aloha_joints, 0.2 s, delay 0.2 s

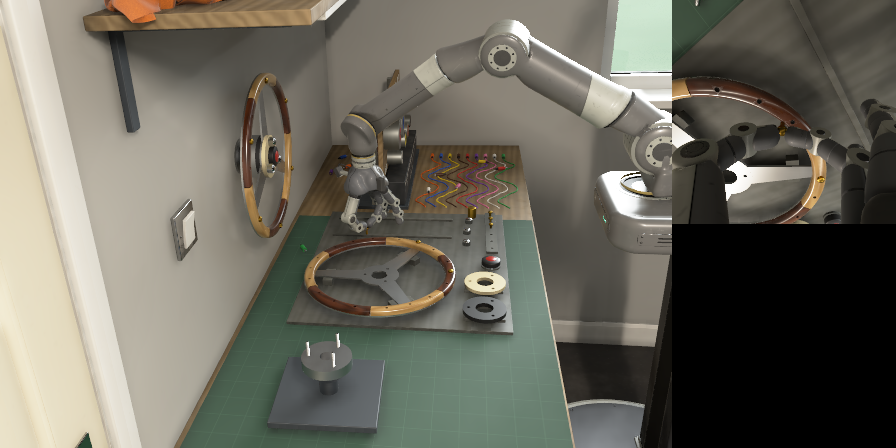R joints 1 52 -13 75 -5 64 94, 718 -99 78, -1 0 -100, -60 -80 1, 4, tips 0 -17 158, 30 95 177, 0 11 161, -30 94 176. Torso joints 812. Base. Camera 473 1546 879, 18 -89 -43, -98 -17 -6
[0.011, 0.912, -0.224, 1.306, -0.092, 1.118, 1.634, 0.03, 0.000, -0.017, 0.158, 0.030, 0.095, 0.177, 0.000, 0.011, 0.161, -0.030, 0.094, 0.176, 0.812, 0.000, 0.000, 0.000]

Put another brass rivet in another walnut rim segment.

[0.004, 0.999, -0.226, 1.151, -0.104, 1.189, 1.639, 0.00, 0.000, -0.011, 0.155, 0.030, 0.094, 0.177, 0.000, 0.002, 0.155, -0.030, 0.094, 0.176, 0.812, 0.000, 0.000, 0.000]
